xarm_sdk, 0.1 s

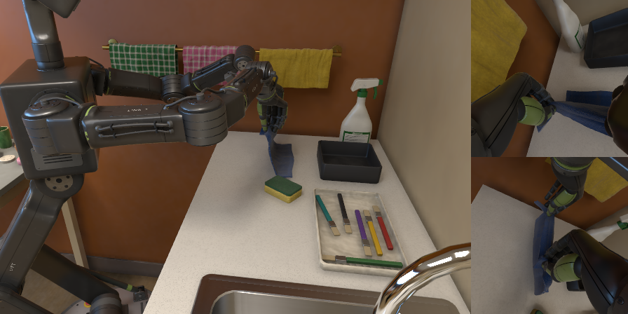R 602 -28 1056, 0 0 -100, 72 69 0, 0, tips 18 45 123, 21 60 127, 4 53 125, -12 48 122, -27 49 109. L 669 97 1057, 1 0 -100, -97 -25 -1, 0, tips 15 -44 122, 17 -60 125, 3 -57 124, -13 -54 122, -28 -56 109. Base. Camera 214 -982 1483, 25 85 -46, 96 -28 0
right.set_servo_cartesian([601.7, -27.7, 1056.2, -179.8, -0.2, 133.9])
right.set_gripper_position(0)
right.move_thumb(18.0, 44.8, 122.5)
right.move_index(20.8, 59.6, 126.9)
right.move_middle(3.9, 53.5, 125.5)
right.move_ring(-12.4, 47.6, 121.7)
right.move_little(-27.2, 49.4, 109.3)
left.set_servo_cartesian([668.5, 97.5, 1056.7, -179.4, 0.1, -75.6])
left.set_gripper_position(0)
left.move_thumb(15.0, -44.2, 122.3)
left.move_index(16.9, -59.8, 125.1)
left.move_middle(3.4, -57.1, 124.1)
left.move_ring(-12.6, -53.7, 121.6)
left.move_little(-27.6, -55.9, 109.1)
base.move(0.0, 0.0, 0.0)

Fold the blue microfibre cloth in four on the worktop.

right.set_servo_cartesian([601.6, -27.6, 1055.4, -179.6, -0.1, 133.8])
right.move_thumb(20.7, 75.5, 104.1)
right.move_index(19.3, 33.2, 114.7)
right.move_middle(4.7, 43.0, 120.0)
right.move_ring(-12.4, 47.5, 121.6)
right.move_little(-27.1, 49.4, 109.3)
left.set_servo_cartesian([669.3, 99.7, 1057.2, -179.3, 0.1, -75.3])
left.move_thumb(19.9, -75.1, 105.0)
left.move_index(19.5, -38.6, 116.2)
left.move_middle(4.4, -48.8, 120.3)
left.move_ring(-12.6, -54.3, 121.6)
left.move_little(-27.7, -56.5, 109.1)
